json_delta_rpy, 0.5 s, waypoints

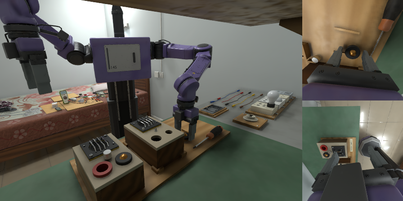R 542 -307 1097, 0 0 -100, -87 -50 0, 94. L 543 163 841, 0 0 -100, 94 35 0, 60. Camera 1036 -143 1184, -90 30 -32, 32 95 -4

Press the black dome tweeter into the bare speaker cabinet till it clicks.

{"right": {"position": {"x": 0.1, "y": 0.0, "z": -0.1}}, "left": {"position": {"x": 0.3, "y": 0.0, "z": 8.8}, "grip": 0.37}}
